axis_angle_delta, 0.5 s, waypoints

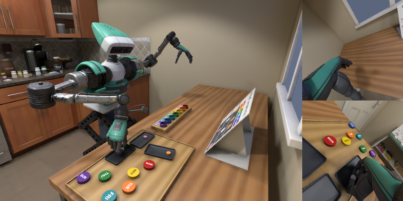R 400 -403 11, -3 12 -99, 21 -97 -12, 6, tips 17 31 106, 18 61 108, 7 44 72, -10 40 64, -21 39 57. L 430 421 309, 1 0 -100, -91 -42 -1, 96, tips 15 12 123, 21 -106 124, 4 -106 125, -13 -107 122, -28 -104 102. Base. Camera 776 -893 464, -41 85 -34, 90 43 0

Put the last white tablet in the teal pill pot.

right position: 0.0 0.3 1.9; rotation: -0.01 0.02 1.00 1.3; gripper: 0.3; thumb: 0.0 0.1 -0.1; index: 0.0 -0.3 -0.1; middle: 0.0 0.0 -0.2; ring: 0.0 0.1 -0.2; little: 0.0 0.1 -0.2
base: 0.0 0.0 0.0
